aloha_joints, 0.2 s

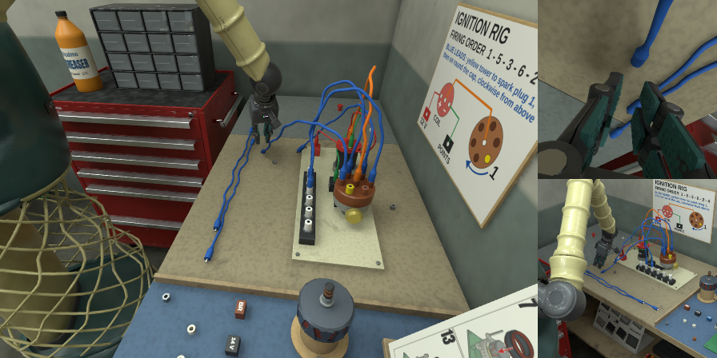R joints 133 -6 2 101 46 -35 64, 769 -76 66, 5 37 -93, -99 13 0, 21. Torso joints 656. Base. Camera 507 -868 520, 27 74 -61, 94 -35 -1
[2.320, -0.099, 0.026, 1.766, 0.798, -0.613, 1.119, 0.19, 0.656, 0.000, 0.000, 0.000]

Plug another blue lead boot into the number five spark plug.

[2.300, -0.141, 0.002, 1.761, 0.783, -0.594, 1.142, 0.19, 0.656, 0.000, 0.000, -0.001]
